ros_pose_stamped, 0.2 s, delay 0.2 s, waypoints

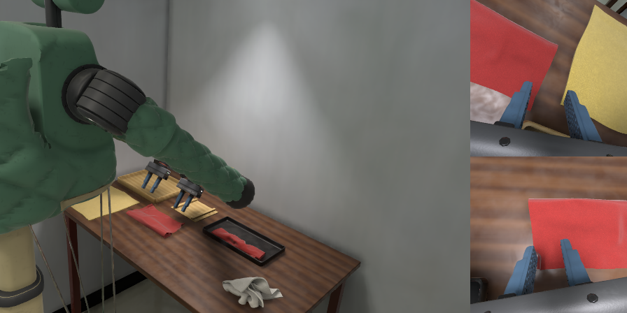R 625 107 94, -60 -2 -80, -21 97 13, 31. L 624 338 97, -60 -2 -80, -20 97 13, 42. Base. Camera -443 -1088 957, 71 60 -35, 67 -74 9
right_pose: {position: {x: 0.6247, y: 0.1068, z: 0.0935}, orientation: {x: 0.120, y: -0.941, z: -0.029, w: 0.315}}
right_gripper: {position: 0.0314}
left_pose: {position: {x: 0.6241, y: 0.3385, z: 0.0974}, orientation: {x: 0.118, y: -0.941, z: -0.031, w: 0.316}}
left_gripper: {position: 0.0423}
base: {forward: 0.0000, left: 0.0000, turn_left: 0.000}

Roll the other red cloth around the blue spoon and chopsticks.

right_pose: {position: {x: 0.6213, y: 0.1101, z: 0.0983}, orientation: {x: 0.170, y: -0.945, z: -0.038, w: 0.278}}
right_gripper: {position: 0.0394}
left_pose: {position: {x: 0.6200, y: 0.3429, z: 0.1034}, orientation: {x: 0.158, y: -0.945, z: -0.036, w: 0.282}}
left_gripper: {position: 0.0552}
base: {forward: 0.0000, left: 0.0000, turn_left: -0.001}
